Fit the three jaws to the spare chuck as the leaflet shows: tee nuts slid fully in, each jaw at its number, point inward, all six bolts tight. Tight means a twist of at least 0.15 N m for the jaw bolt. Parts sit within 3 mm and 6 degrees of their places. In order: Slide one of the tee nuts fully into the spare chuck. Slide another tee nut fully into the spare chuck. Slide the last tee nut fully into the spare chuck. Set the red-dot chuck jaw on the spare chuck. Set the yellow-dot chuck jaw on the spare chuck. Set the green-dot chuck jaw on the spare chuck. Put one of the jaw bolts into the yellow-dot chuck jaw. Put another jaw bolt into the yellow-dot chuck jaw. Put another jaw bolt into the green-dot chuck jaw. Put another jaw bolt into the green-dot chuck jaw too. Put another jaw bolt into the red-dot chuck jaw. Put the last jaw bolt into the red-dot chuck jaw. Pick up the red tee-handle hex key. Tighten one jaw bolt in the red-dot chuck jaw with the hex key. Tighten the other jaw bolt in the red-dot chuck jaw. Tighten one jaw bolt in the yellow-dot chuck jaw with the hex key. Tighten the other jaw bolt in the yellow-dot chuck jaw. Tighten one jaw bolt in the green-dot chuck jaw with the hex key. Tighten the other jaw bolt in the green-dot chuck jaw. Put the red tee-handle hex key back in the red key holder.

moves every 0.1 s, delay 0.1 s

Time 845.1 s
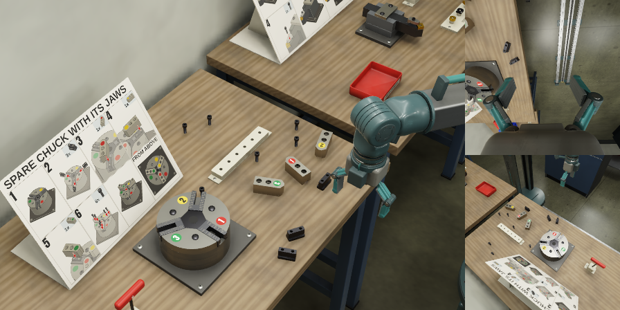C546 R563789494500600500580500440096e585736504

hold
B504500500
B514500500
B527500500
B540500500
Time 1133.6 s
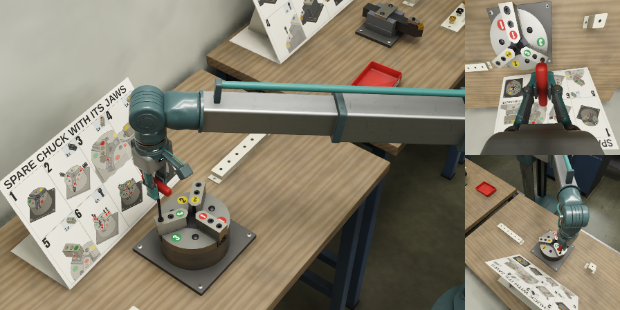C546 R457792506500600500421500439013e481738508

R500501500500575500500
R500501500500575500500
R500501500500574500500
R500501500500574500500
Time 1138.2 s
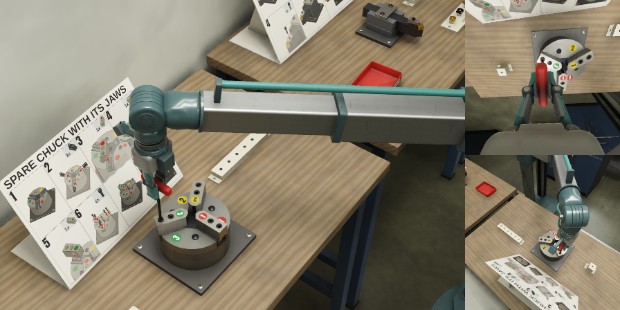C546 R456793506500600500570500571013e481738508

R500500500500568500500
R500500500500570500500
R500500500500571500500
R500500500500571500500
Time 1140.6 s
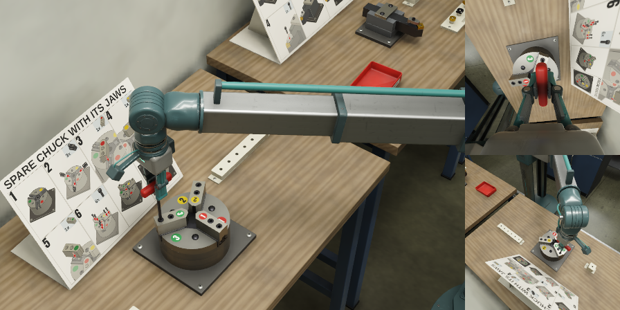C546 R457793506500600500445500584013e481739508

hold
hold
hold
hold
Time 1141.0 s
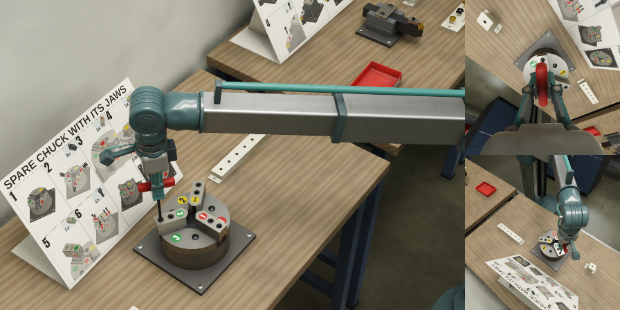C546 R457793506500600500474500597013e481739508

hold
R500497500
R500493500500496500500
R500492500500475500500
R500493500500452500500
R500498500500434500500
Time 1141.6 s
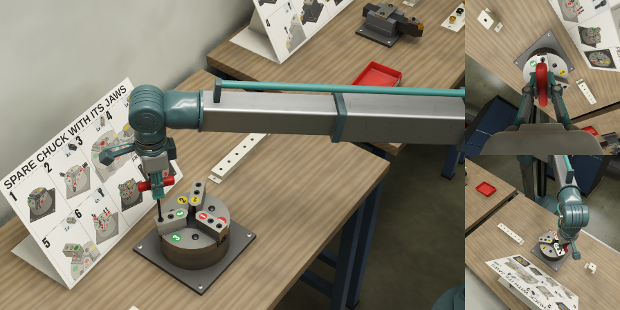C546 R457791506500600500460500592013e481737508

R500501500500427500500
R500501500500424500500
R500500500500424500500
R500500500500424500500
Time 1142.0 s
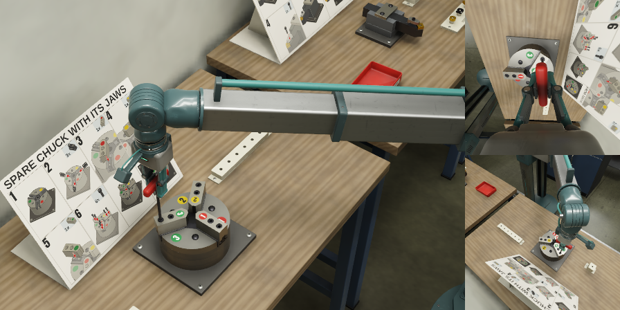C546 R457791506500600500409500542013e481737508

R500500500500424500500
R500500500500423500500
R500500500500423500500
R500500500500423500500
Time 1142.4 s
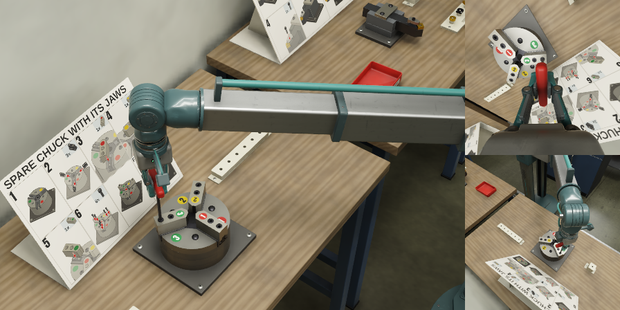C546 R457791506500600500416500445013e481737508

R500500500500423500500
R500500500500423500500
R500500500500424500500
R500500500500424500500
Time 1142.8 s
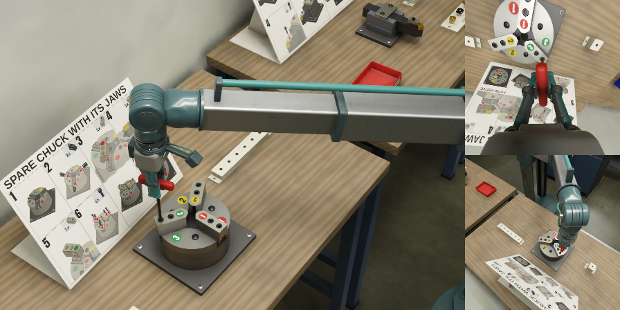C546 R457791506500600500491500400013e481737508

R500500500500423500500
R500500500500423500500
R500500500501423500500
R500500500501423500500
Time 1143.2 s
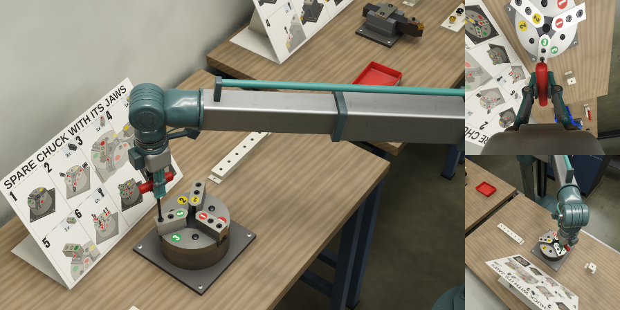C546 R456791506500600500572500430013e481737508

R500500500500423500500
R500500500500424500500
R500501500500424500500
R500501500500423500500
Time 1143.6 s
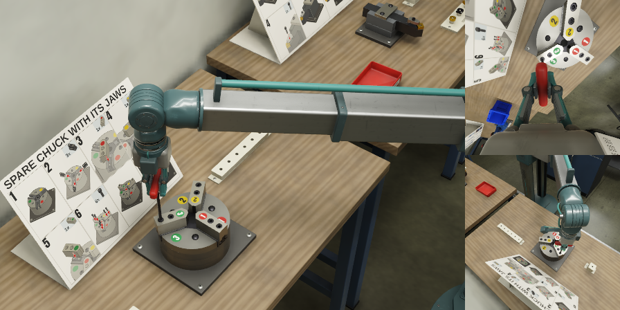C546 R456791506500600500599500513013e481737508

R500501500500427500500
R500501500500448500500
R500502500500472500500
R501503500
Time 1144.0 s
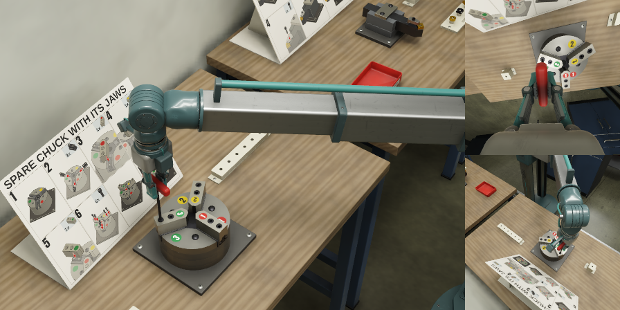C546 R456792506500600500564500577013e481738508

R500504500500501500500
R500503500500523500500
R500502500500545500500
R500500500500561500500
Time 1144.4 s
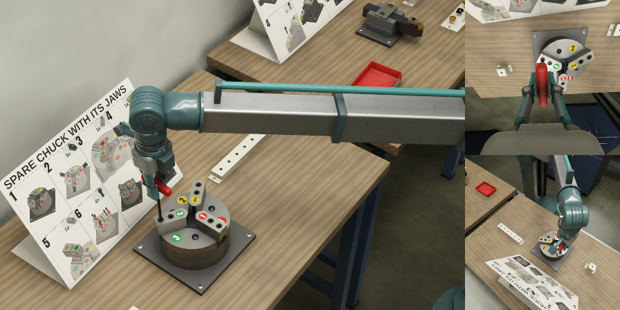C546 R457793506500600500571500571013e481739508

R500500500500568500500
R500500500500570500500
R500500500500570500500
R500501500500570500500
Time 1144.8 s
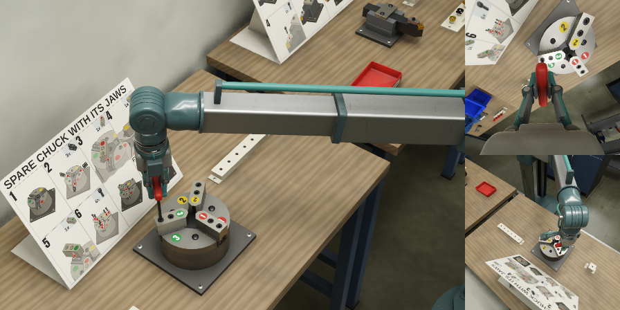C546 R457793506500600500599500511013e481739508

R500501500500571500500
R500501500500571500500
R500501500500571500500
R500501500500571500500
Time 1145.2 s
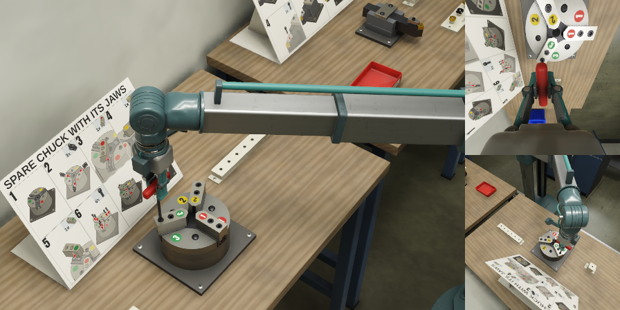C546 R457793506500600500575500434013e481739508

R500501500500571500500
R500501500500571500500
R500501500500571500500
R500502500500570500500
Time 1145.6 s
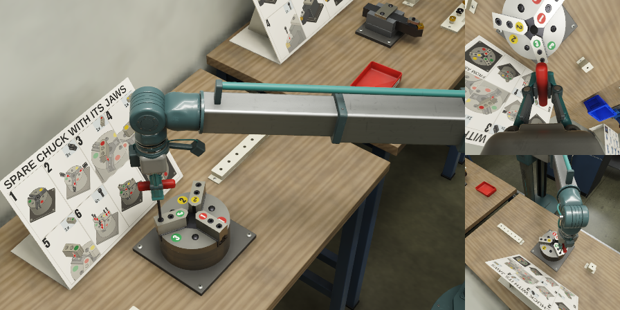C546 R457793506500600500492500400013e481739508

R500502500500570500500
R500502500500571500500
R500502500500571500500
R500502500500571500500
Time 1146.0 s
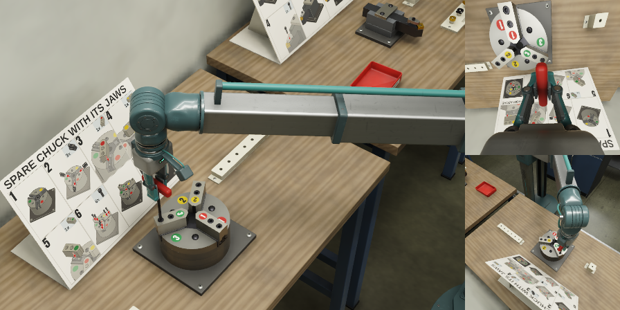C546 R457793506500600500428500431013e481739508

R500502500500571500500
R500502500500571500500
R500502500500571500500
R500502500500571500500
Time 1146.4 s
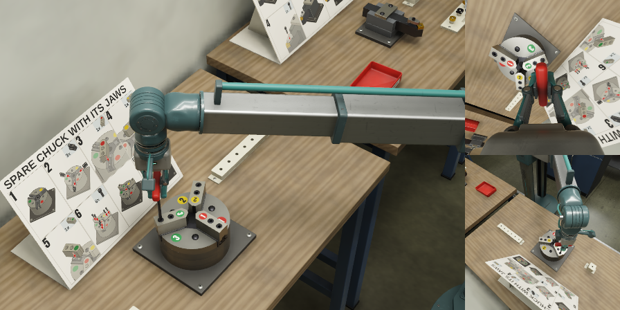C546 R457793506500600500401500517013e481739508

R500502500500571500500
R500502500500571500500
R500502500500567500500
R500502500500548500500
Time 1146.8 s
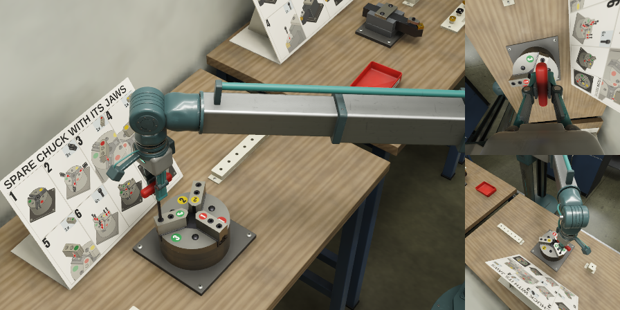C546 R457793506500600500437500578013e481739508

hold
hold
hold
hold
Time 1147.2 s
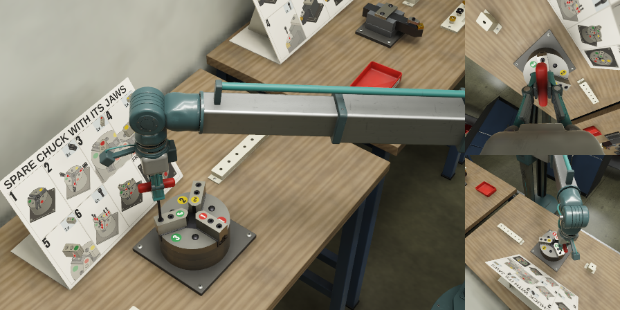C546 R457793506500600500475500597013e481739508

hold
R500497500
R500494500500496500500
R500493500500475500500
R500493500500451500500
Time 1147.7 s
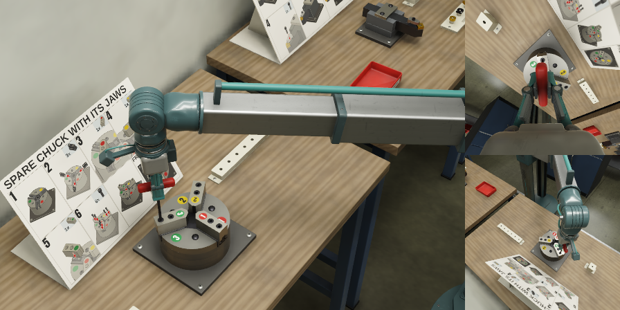C546 R456792506500600500468500595013e481738508

R500497500500433500500
R500500500500426499500
R500501500500425499500
R500500500500424500500
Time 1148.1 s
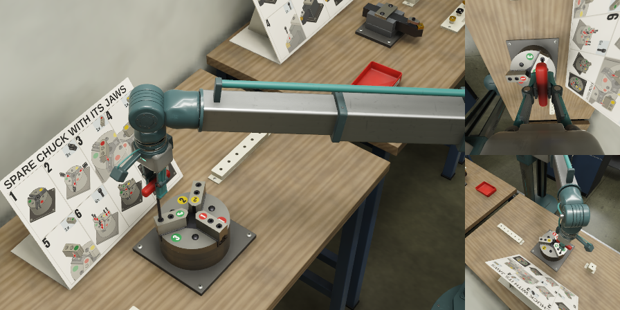C546 R457791506500600501409500542013e481737507

R500500500499424500500
R500500500499423500500
R500500500500423500500
R500500500500423500500
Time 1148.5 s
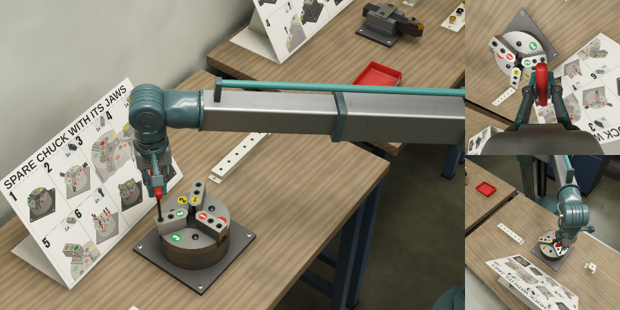C546 R457792506500600500411500455013e481737508

R500500500500424500500
R500500500500424500500
R500500500500424500500
R500501500500423500500
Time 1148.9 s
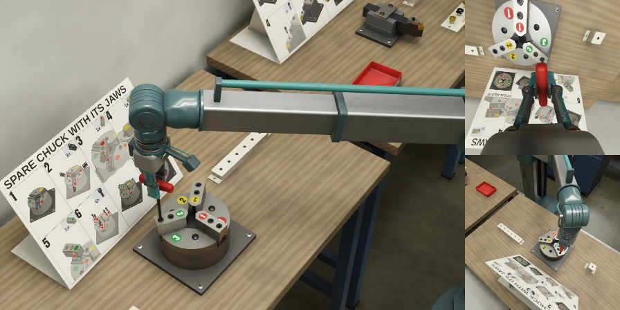C546 R457792506500600500479500402013e481738508

R500501500500423500500
R500500500500423500500
R500500500500423500500
R500500500500423500500
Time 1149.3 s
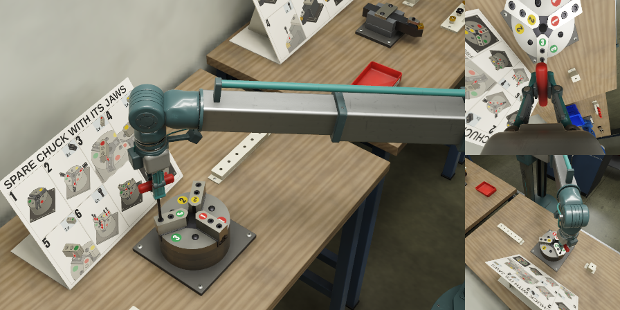C546 R456792506500600500563500423013e481738508

R500500500500423500500
R500500500500424500500
R500500500500424500500
R500500500500423500500
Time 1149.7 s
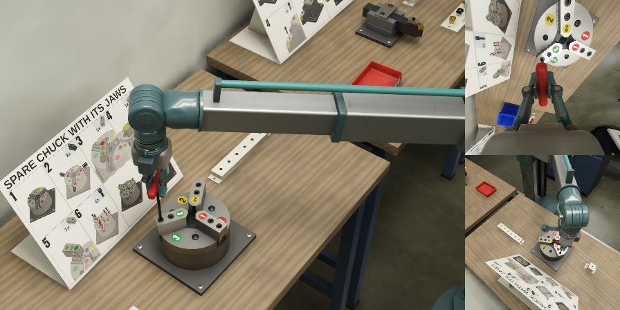C546 R456792506500600500600500501013e481738508

R500500500500423500500
R500501500500427500500
R500502500500448500500
R500503500
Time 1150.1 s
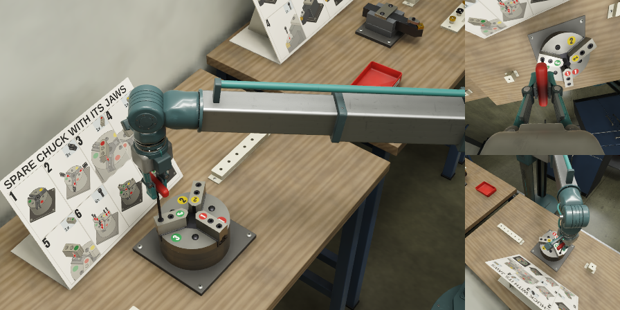C546 R456792506500600500572499569013e481738508

R500503500
R501503500500501500500
R501502500500524500500
R500502500500548500500
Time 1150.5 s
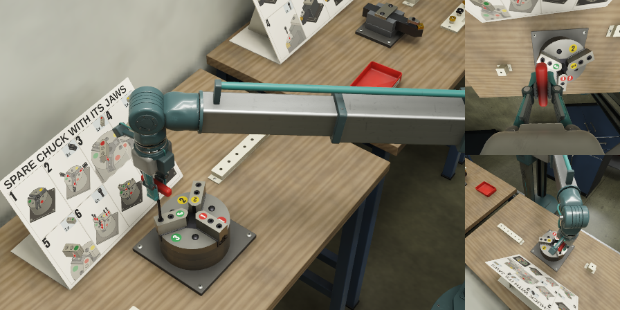C546 R457793506500600500566500575013e481739508

R500501500500566500500
R500501500500574500500
R500501500500576500500
R500501500500577500500
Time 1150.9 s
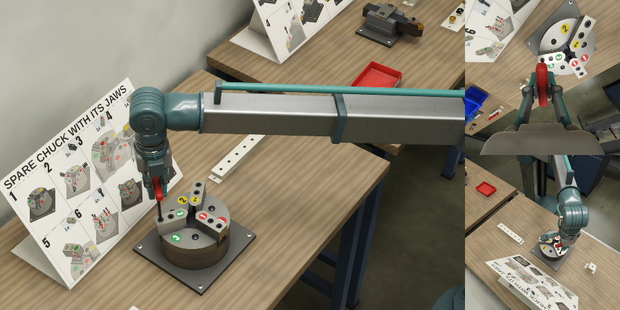C546 R457793506500600500600500504013e481739508

R500501500500577500500
R500501500500577500500
R500501500500576500500
R500501500500576500500
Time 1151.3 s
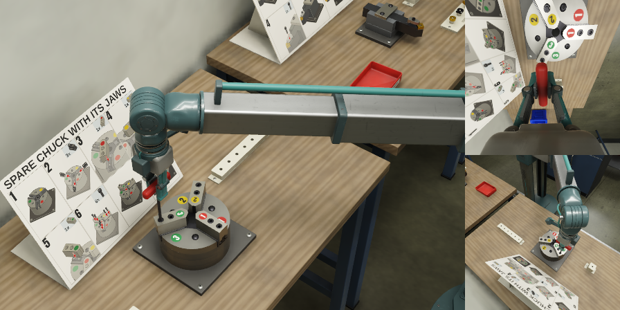C546 R457793506500600500565500424013e481739508

R500502500500576500500
R500502500500577500500
R500502500500577500500
R500502500500577500500
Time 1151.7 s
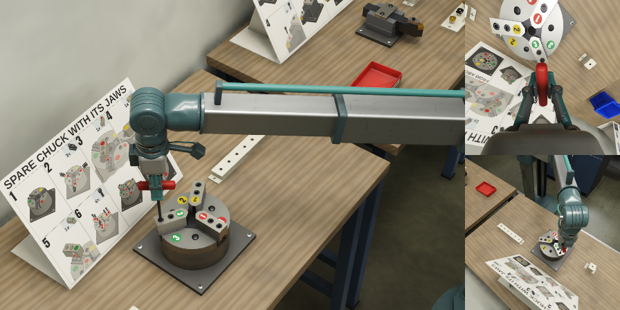C546 R457793506500600500481500402013e481739508

R500502500500577500500
R500502500500577500500
R500502500500577500500
R500502500499576500500
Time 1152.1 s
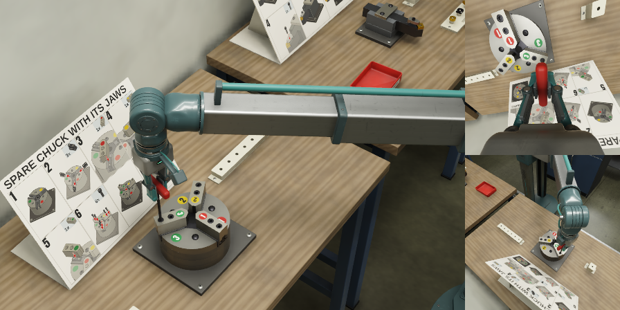C546 R457793506500600501412500453013e481739507

R500502500499576500500
R500502500500577500500
R500502500500577500500
R500502500500577500500
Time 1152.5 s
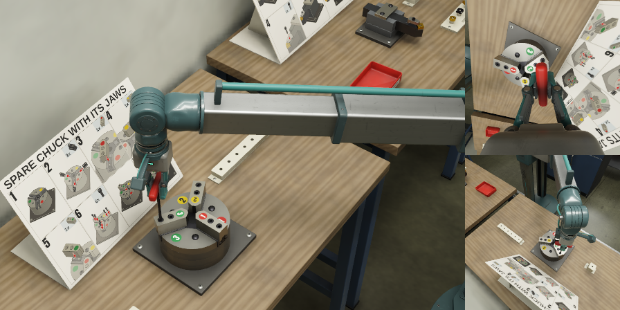C546 R457793506500600500408500540013e481739508

R500502500500577500500
R500502500500572500500
R500502500500552500500
hold
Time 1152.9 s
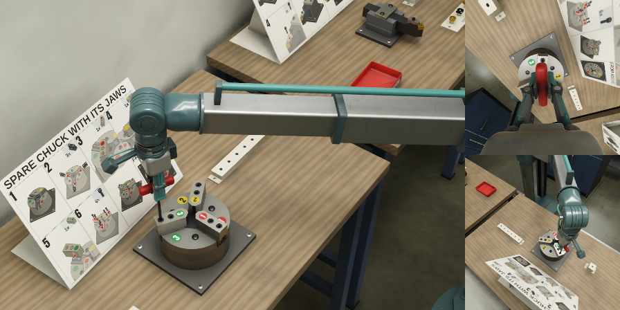C546 R457794506500600500466500594013e481739508

hold
hold
hold
hold
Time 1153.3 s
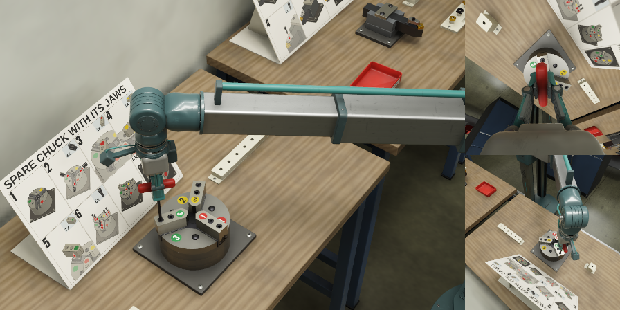C546 R457794506500600500475500597013e481739508

R500498500
R500494500500496499500
R500493500500475499500
R500494500500451500500
R500497500500433500500
R500500500500426500500
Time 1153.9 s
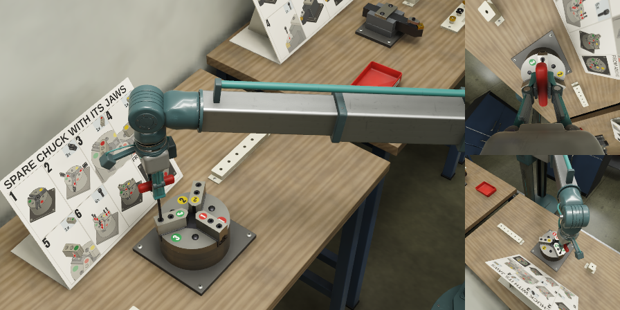C546 R457792506500600500444500583013e481738508

R500500500500425500500
R500500500499424500500
R500500500499424500500
R500500500500423500500
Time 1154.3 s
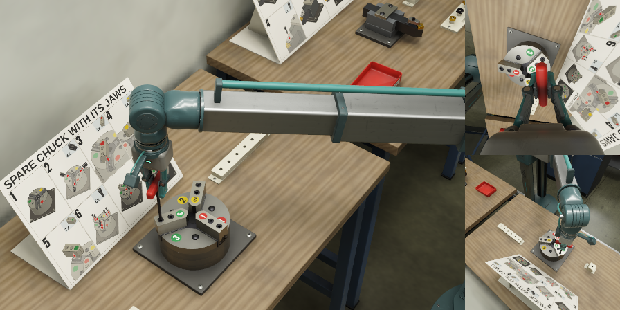C546 R457792506500600500400500510013e481738508

R500500500500423500500
R500500500500423500500
R500500500500423500500
R500501500500424500500
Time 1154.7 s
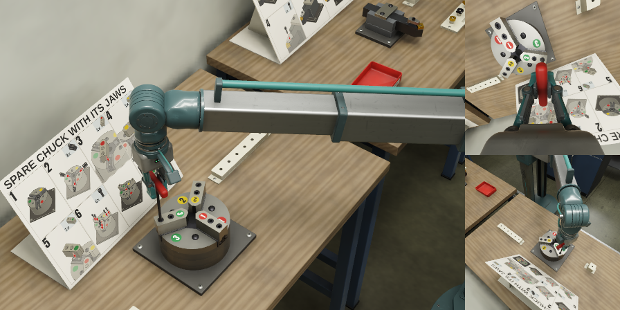C546 R457792506500600500430500428013e481738508

R500500500500424500500
R500500500500423500500
R500500500500423500500
R500500500500423500500
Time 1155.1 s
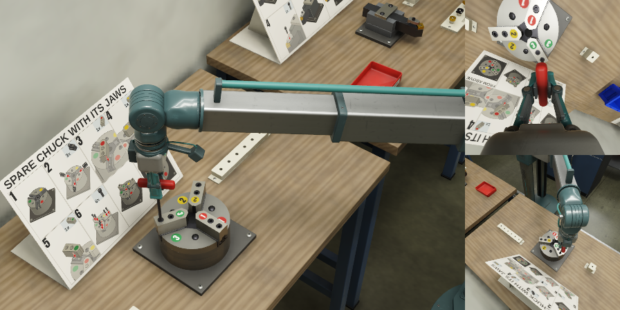C546 R457792506500600500513500401013e481738508

R500500500500423500500
R500500500500423500500
R500500500500424500500
R500501500500424500500
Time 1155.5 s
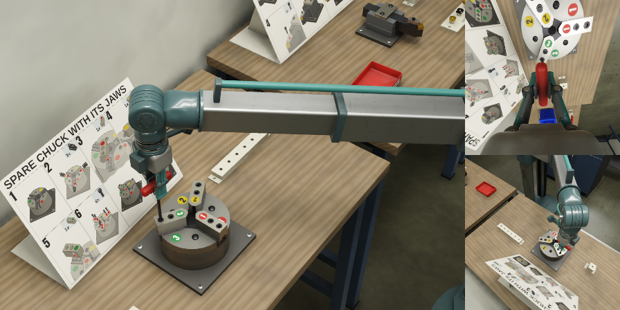C546 R457792506500600500579500439013e481738508

R500501500500423500500
R500500500500423500500
R500500500500423500500
R500500500500428500500
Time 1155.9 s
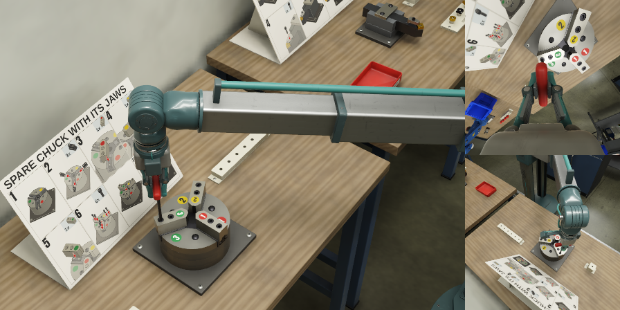C546 R456792506500600500594499534013e481738508

R500502500500448500500
R500503500
R500504500
R500503500500501500500
